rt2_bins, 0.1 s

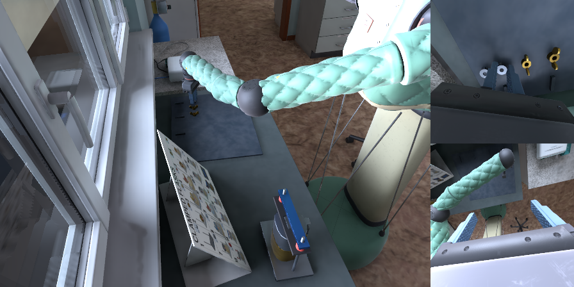R 633 -335 609, 0 0 -100, 0 -100 0, 110. L 733 -378 28, 0 0 -100, 52 86 0, 20. Camera 792 831 882, -9 -72 -69, -99 17 -4

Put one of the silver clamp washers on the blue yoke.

0 128 128 128 128 128 128 0 127 133 138 128 128 128 254
